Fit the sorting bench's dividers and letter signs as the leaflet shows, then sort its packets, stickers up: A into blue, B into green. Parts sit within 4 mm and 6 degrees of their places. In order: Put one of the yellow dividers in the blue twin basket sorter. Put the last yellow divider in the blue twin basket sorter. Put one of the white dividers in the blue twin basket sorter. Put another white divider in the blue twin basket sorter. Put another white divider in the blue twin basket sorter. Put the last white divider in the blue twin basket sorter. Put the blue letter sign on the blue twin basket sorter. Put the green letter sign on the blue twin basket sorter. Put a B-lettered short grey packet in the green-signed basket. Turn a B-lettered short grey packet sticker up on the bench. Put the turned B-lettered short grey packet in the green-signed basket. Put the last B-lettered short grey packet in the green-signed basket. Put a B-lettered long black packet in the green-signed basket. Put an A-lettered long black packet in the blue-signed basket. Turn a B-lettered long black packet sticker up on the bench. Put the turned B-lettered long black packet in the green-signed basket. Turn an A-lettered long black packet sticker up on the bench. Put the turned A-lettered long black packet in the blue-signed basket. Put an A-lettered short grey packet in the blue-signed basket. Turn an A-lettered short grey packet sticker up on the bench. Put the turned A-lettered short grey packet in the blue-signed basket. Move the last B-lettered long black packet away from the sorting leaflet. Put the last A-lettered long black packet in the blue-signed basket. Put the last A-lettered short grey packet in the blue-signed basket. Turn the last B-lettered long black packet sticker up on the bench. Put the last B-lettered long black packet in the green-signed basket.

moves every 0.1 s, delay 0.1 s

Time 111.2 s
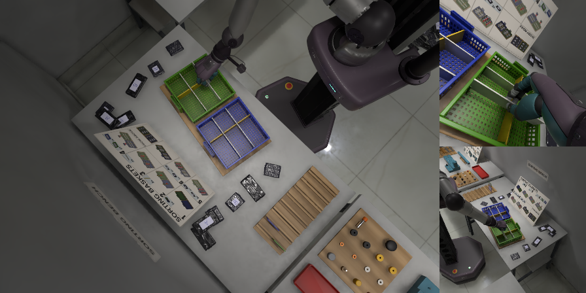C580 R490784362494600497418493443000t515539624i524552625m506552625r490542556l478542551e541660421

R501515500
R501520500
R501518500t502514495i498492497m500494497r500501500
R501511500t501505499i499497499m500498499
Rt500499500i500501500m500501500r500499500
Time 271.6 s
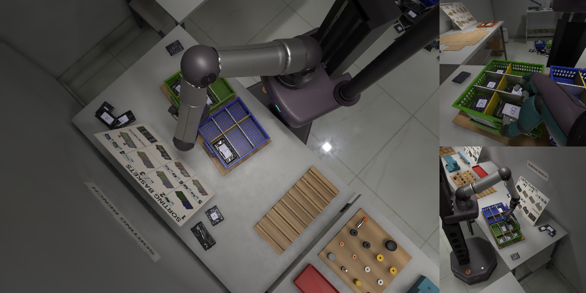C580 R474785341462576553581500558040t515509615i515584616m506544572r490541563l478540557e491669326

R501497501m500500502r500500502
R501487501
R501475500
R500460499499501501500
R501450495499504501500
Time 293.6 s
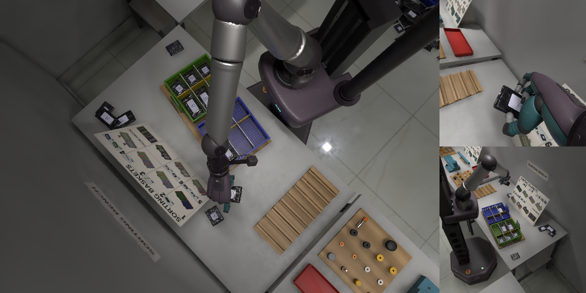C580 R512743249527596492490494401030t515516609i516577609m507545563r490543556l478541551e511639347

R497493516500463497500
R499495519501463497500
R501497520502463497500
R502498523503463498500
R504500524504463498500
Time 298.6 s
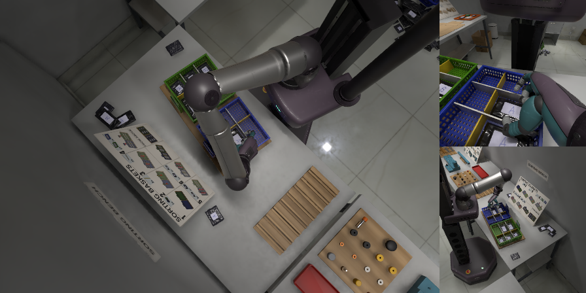C580 R522786304467582546581500558040t515509616i515584617m507544574r490540566l479539559e492680314

R500500502
hold
R500493502
R500482501
R501468500499504500500
R501458498498510499500
R501461496496519497500
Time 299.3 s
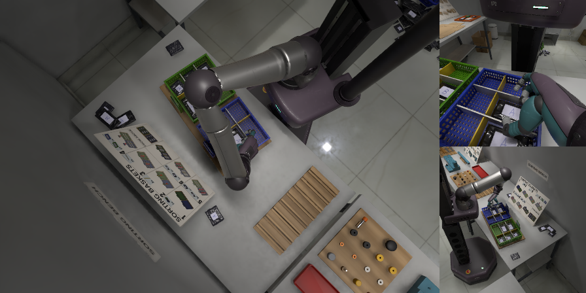C580 R522779304468583547583500556040t515509616i515584617m507544574r490540566l478539560e493673318

R501475493493528495500e491485540
R500490491492534494500e486497544
R500497490491537494500e485503546
R501499491491538494500
R502498492490538494500
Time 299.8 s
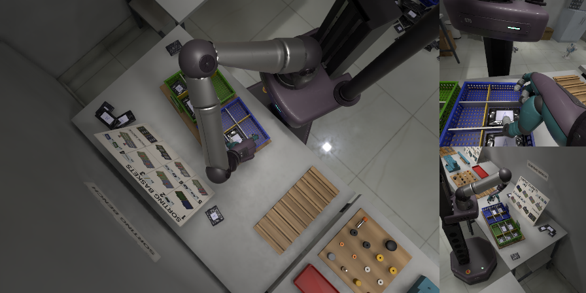C580 R523771300493588546598498520040t515509616i515584617m507544574r490540566l478539560e489669333

R502498492491539494500
R501499490491539494500
R500500488491539495500
R499501486492539497500
R498502483493539498500
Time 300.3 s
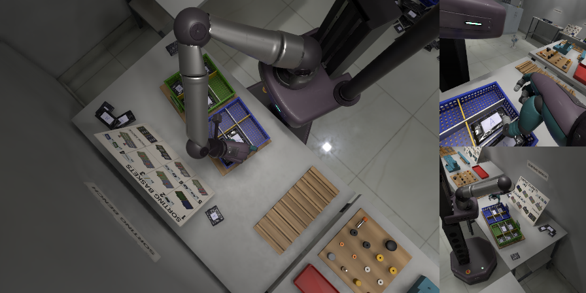C580 R524770295524593529592488462040t515509616i515584617m507544574r490540566l478539560e486671354

R497503480495539499500
R495504477496540501500
R494504474497540502500
R493505470499540503500
R492506467500539504500
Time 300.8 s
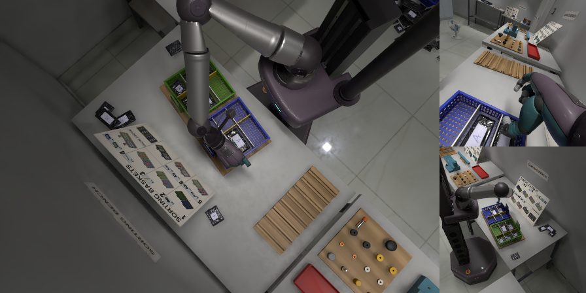C580 R523772284534594503554483418040t515509616i515584617m507544574r490540566l478539560e487671370

R490508464502539505500
R489509461504539506500
R487510458505539506500t500499501
R486510454507539507500
R485510452508539507500e511480419
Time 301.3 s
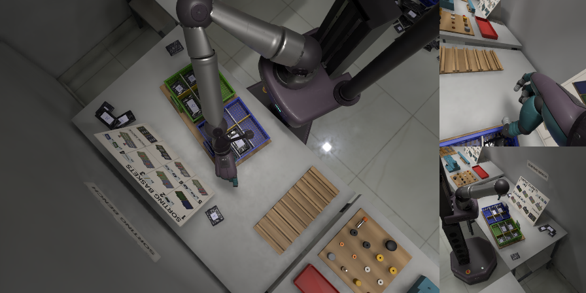C580 R517776267525596489498489401040t515509616i515584617m507544574r490540566l478539560e488668362

R484510450509538508500e521479409
R483511450509538508500i500501501e531483406
R483511450509538508500e539489407
R484510450509538508500e541498414
R484510451509537507500e538510424
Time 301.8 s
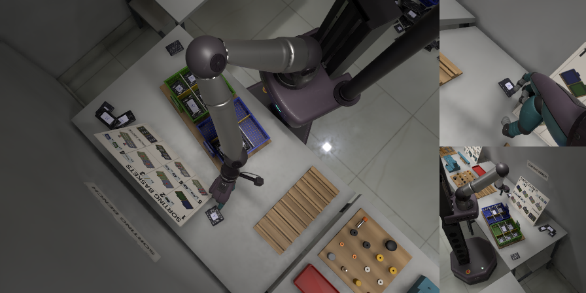C580 R509781245509599492443499418041t515508617i515585618m507544574r490540566l478539560e497661324

R489513461508530506500
R495519476505518504500
R499518490503508503500
R500511498
hold
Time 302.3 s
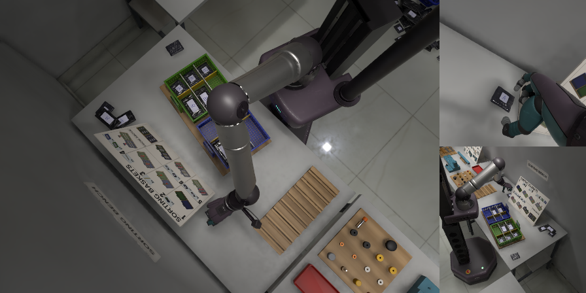C580 R504788230501600500416501446041t515508617i515585618m507544574r490540566l478539560e508667301

hold
hold
hold
R497508492499501500500
R494517484
R492527479
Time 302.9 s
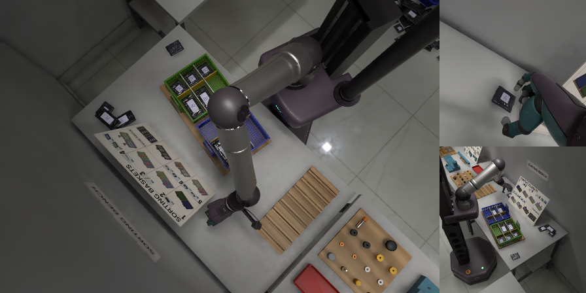C580 R503789229500600500416500446041t515508617i515585618m507544574r490540566l478539560e508669299

R492531480500501500500
R495529487
R498523494
R500515499
R501510501t500503497i500495493
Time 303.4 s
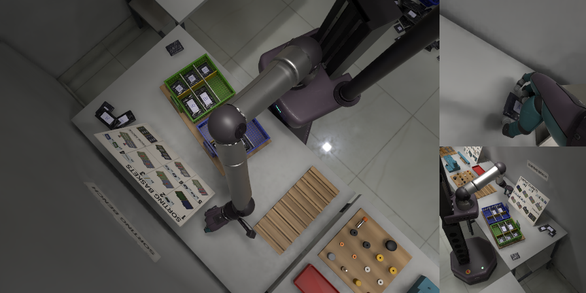C580 R501802222500600500415500448041t515508617i515585618m507544574r490540566l478539560e508681292

R501510502t500506493
R500510502t501505493i500495493
R498509501t502505494i501496496
Rt501500501i500500501
R500504502t500503502i500497501m500500499r500500499l501500499
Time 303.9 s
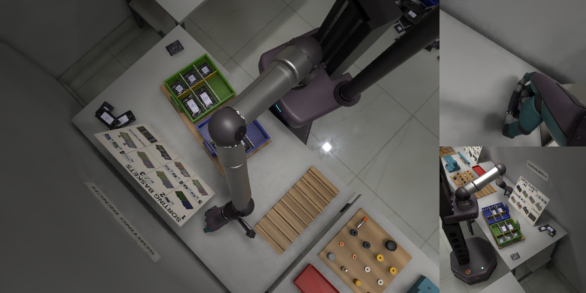C580 R501805221500600500415500448033t515514608i516579609m507544574r490540566l478539560e508684291

Rt500507502i501493500m500500497r500500497l501500497
Rt500511501i501490499
Rm500500497r500500497l501500497
Rt501511499i502491497m500500497r500500497l501501497
Rm500500497r500500497
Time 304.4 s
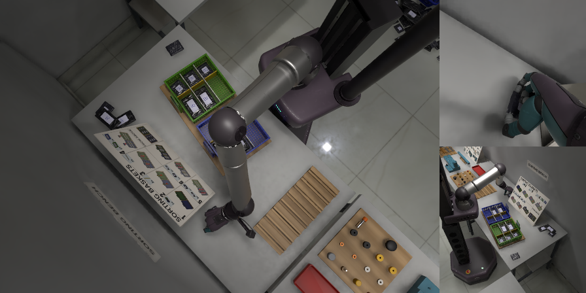C580 R501805221500600500415500448032t515514609i516578610m507544571r490540563l479539557e508684291

hold
Rm500500497r500500497l500500498
hold
hold
Rm500500497r500501498l500501499
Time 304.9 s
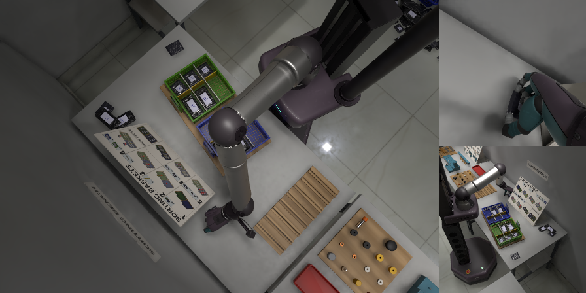C580 R501805221500600500415500448031t515514608i517577609m507544566r490540559l479540553e508684291

R500503502
R500502502
Rm500501499r499501499l500501499
hold
R500501502
R500500502i500491498r500502499
R500498502
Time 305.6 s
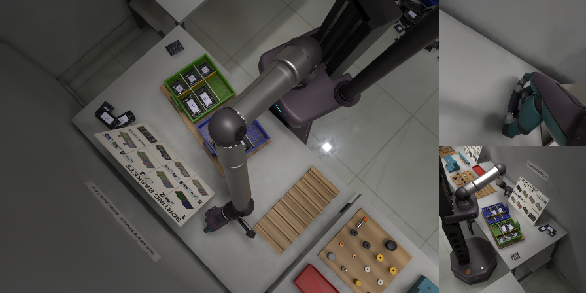C580 R501805221500600500415500448032t515514609i517577609m507545563r490542557l478542551e508684291

R500495502
R500491502t501507499i501495499
R501487502t500504499i500497499m500499502r500499502l500500501
R501485502
R501488502t500505499i500495499m500500502l501499502
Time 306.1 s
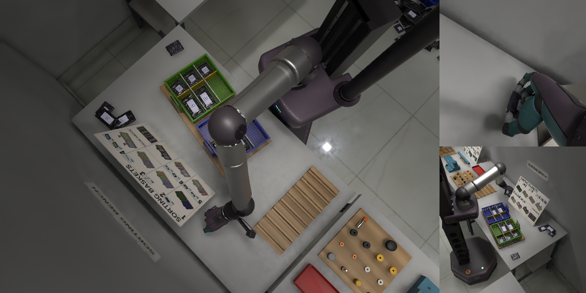C580 R501802222500600500415500448030t515516609i516577609m507544564r490542557l478542552e508682292

Rt501506499i501494498m500500501
Rt501507499i501493498
hold
Rt500508498i501492498m500500499r500500499l500501499
R502498501t500509498r500501499
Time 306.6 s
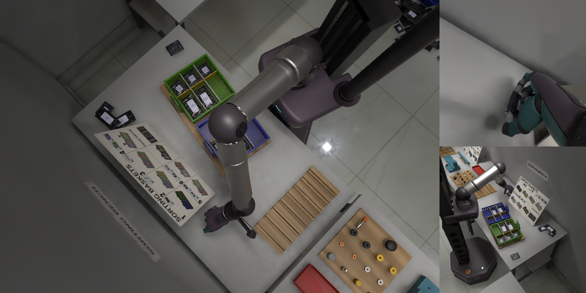C580 R501800222500600500415500448030t516516609i516577608m507544565r490542558l479541553e508679293

R511490500
R520480501i501491497m500501498r500501499l500500499
R524469511497500498500
R520462526495500496500e496464526
R508460545492499494500e487458544
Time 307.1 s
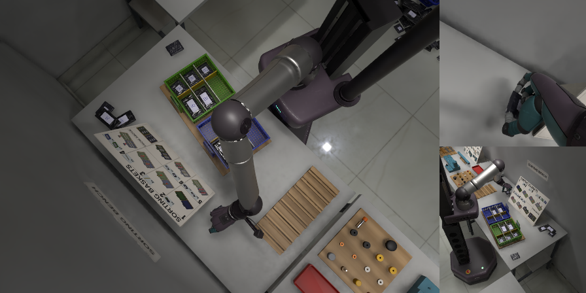C580 R507792223501600498415500448030t516516609i516577608m507545563r490543557l478541551e510674294

R498461557490499493500e482457559
R491463565488499492500e481459571
R490464568488498492500e482464580
R489466569487498491500e484470588
R489469569487498491500e487479595
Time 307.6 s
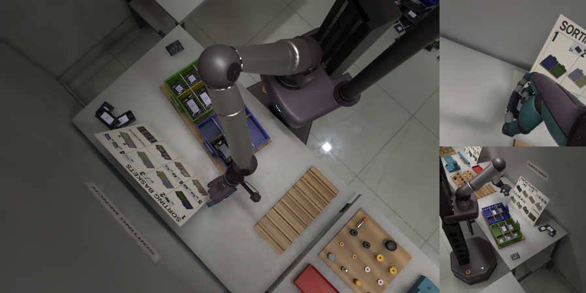C580 R506775248512598482416500446030t516516609i516577608m507545563r490543557l478541551e503656320

R489474567488499491500e493487597
R490478565488498492500e499496600
R490482563488498492500e504507603
R490486562488498492500e510517608
R490489562488499492500e520527611
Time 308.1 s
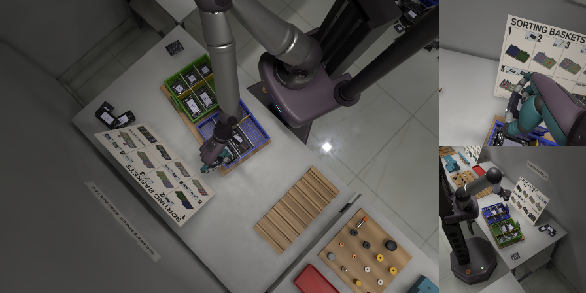C580 R501765277524590465417500444030t516516609i516577608m507545563r490543557l478541551e500650363

R489491563488499492500e534535612
R489493564488499492500
R489500563488499492500
R490509557489499493500
R494525538
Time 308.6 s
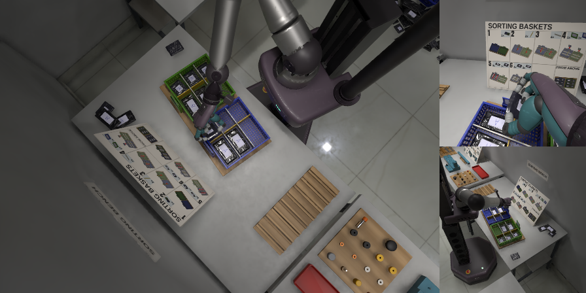C580 R496762304536579450418500442030t516516609i516577608m507545563r490543557l478541551e515665410

R497538518
R500544504499499499500
R500543500
R500538500
R500534500
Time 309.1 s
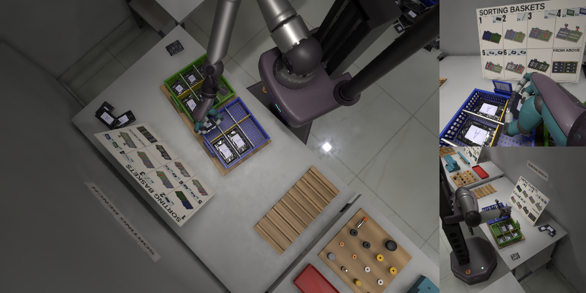C580 R495778311539575446419500441030t516516609i516577608m507545563r490543557l478541551e518687424

R501528500
R501520500
R501511500
hold
hold
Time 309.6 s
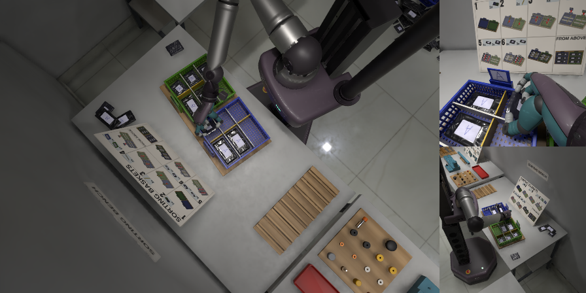C580 R495788311538575447419500441030t516516609i516577608m507545563r490543557l478541551e516699424

hold
R501500500t500507499i501494499r500500499
R500499500t500502500i500498500r500500499
R500497501t500499502i500501500r500500501
R499495503t500498503i500502501r500500501
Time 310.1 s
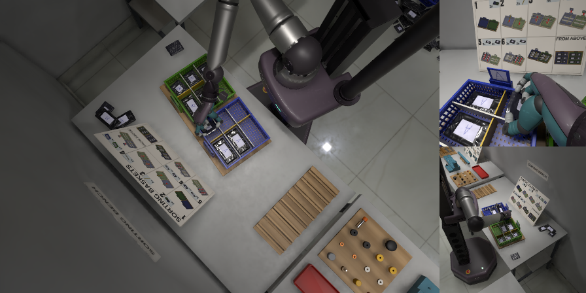C580 R495788311538576447419500441031t515516609i516578609m507545563r490543556l478541551e515698424

R499491503t499497506i499504504
R499490502t500496504i499507508m500499505r500498503l501499503
R500492500m500499506r500499504l500499503
Rt500497501i500502503m500500506r499500504l501498504
Rm500500506r499500504l500499504
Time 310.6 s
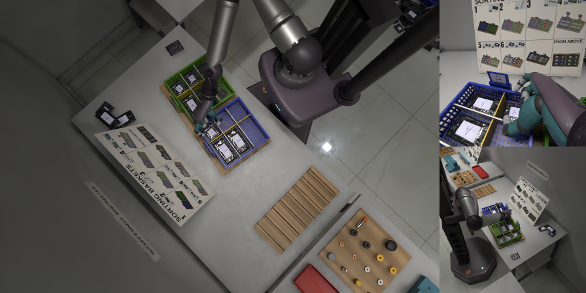C580 R494785312539575447419500441038t515511615i515585616m507544568r490542560l478540554e517695425

Rm500499505l500499504
Rr500500502l500500503
Rm500500502r500500502
Rl501500501
Rr500499501
R501500499
Rr500499501
hold
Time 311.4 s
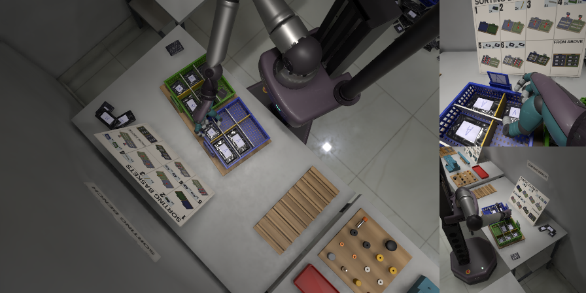C580 R494785312539575447419500441040t515509615i515585616m507544574r490541565l479539559e517695424

hold
R501488500
R500474501
R500458503501502500500
R498451509502504500500
R492458527506512499500
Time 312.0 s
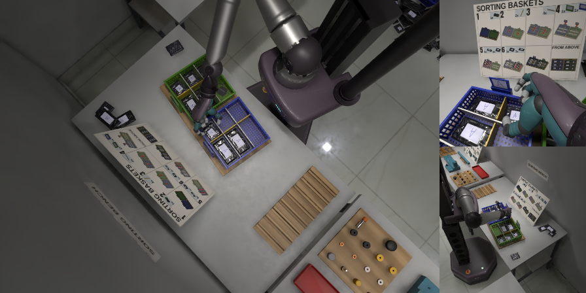C580 R494777312538575447419500442040t515509615i515585616m507544574r490541566l479539559e519687424

R485471546510520498500
R480486561513527497500
R478496568515530497500
R477502570515531496500
R476505570516531497500
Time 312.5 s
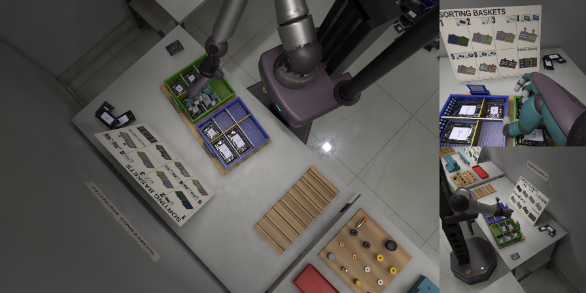C580 R487765332524583449405509470040t515509615i515585616m507544574r490541566l479539559e536660420

R475508570516531497500
R475510570516531497500
R475514569516531497500
R475517568517530497500
R475520567517530497500e458492460
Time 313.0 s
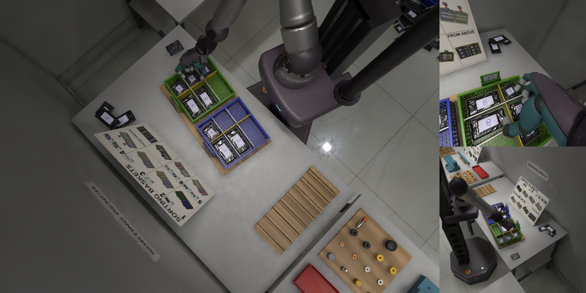C580 R475770364507592462403516520040t515509615i515585616m507544574r490541566l479539559e537643405

R474523567516530497500t500499501i500500501e452501463
R475526567516530497500e448511465
R476528565516529496500e445518465
R477527562516528496500
R478525557515525497500t500500501i500501501
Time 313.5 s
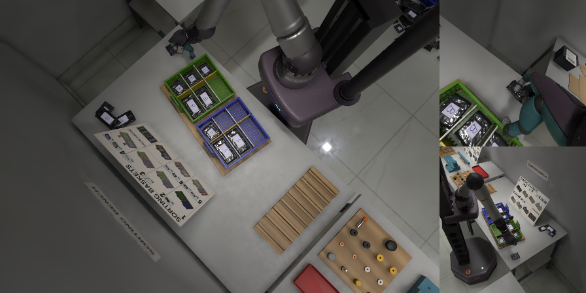C580 R463780394499599483424510564041t515508616i515585617m507544574r490541566l479539559e517644390

R483521545512520498500
R488515532509515498500
R494509518
hold
hold
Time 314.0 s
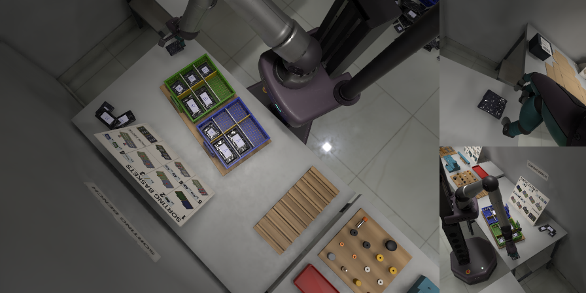C580 R456789413500600499446501584041t515508617i515586618m507544574r490541566l479539559e501654379

R501500500501500500500
hold
R500500498
R495505495
R489510490
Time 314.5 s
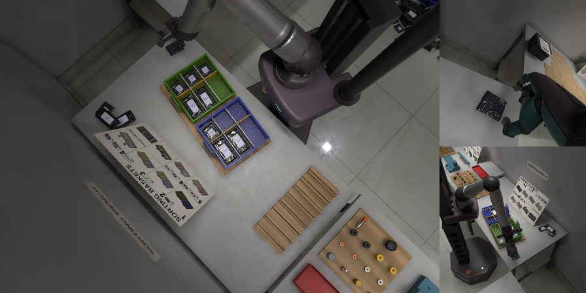C580 R455789414500600500447500585041t515508617i515586618m507544574r490541566l479539559e500655378

R483517485
R480520483
R483524485500501500500
R488525490
R495522495e489521504
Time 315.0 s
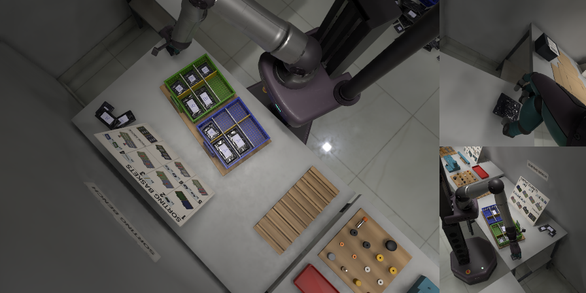C580 R448798408500600500447500585041t515508617i515586618m507544574r490541566l479539559e492664373

R499517498e493517507
R500511500
R501509500t500503497i500495493
R501510499t501506492
R501511500i501495493
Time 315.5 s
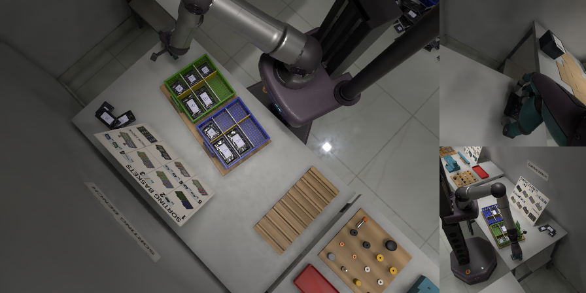C580 R447803407500600500447500585041t514508616i515584616m507544574r490541566l479539559e490668375

R500509502t501506494i501496495
R501506500t501502499i500501500
Rt500503502i500496501m500500499r500500499
Rt500506502i501492501m500500497r500500497l500500498
Rt500510501i501489499
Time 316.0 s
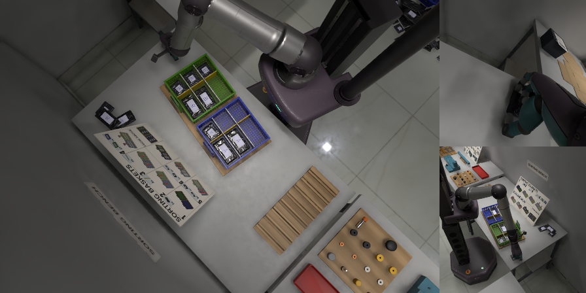C580 R447805407500600500448500585032t515514608i516579609m507544574r490541566l479539559e490670375

Rm500500497r500500497l501500497
Rt501511499i501490497m500500497r500500497
Rm500500497l501501498
Rm500500497r500500497l500500498
hold
Ri501491498m500500497r500501497l500500498
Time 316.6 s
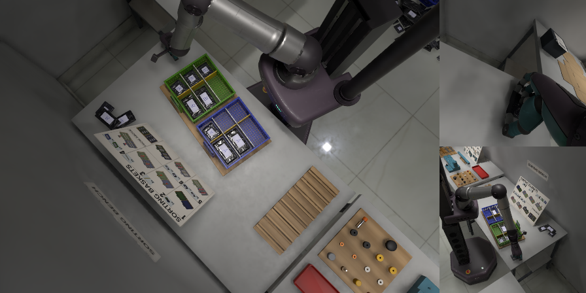C580 R447805407500600500448500585031t515514608i516577609m507544568r490540560l479539555e490670375

hold
Rm500500497r500501498l500501498
R501503500
hold
R501502500m500501499r500501499l500501499
hold
R501501500
R501500500
